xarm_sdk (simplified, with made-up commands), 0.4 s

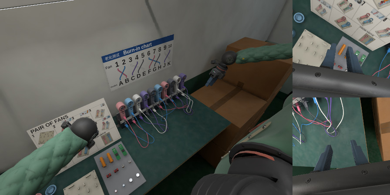R 561 -441 221, 19 33 -93, -3 -94 -34, 42. L 599 429 255, 44 16 -88, 33 -94 0, 24. Base. Camera 122 372 842, 64 -40 -66, -57 -82 -5
right.set_servo_cartesian([560.5, -441.0, 220.6, -160.0, -9.8, -5.1])
right.set_gripper_position(325)
left.set_servo_cartesian([599.0, 428.8, 255.0, -180.0, -27.9, 19.5])
left.set_gripper_position(185)
base.move(0.0, 0.0, 0.0)

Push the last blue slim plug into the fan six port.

right.set_servo_cartesian([509.0, -538.3, 240.9, -153.9, -3.3, -4.0])
right.set_gripper_position(371)
left.set_servo_cartesian([599.0, 428.8, 255.0, -179.9, -27.9, 19.5])
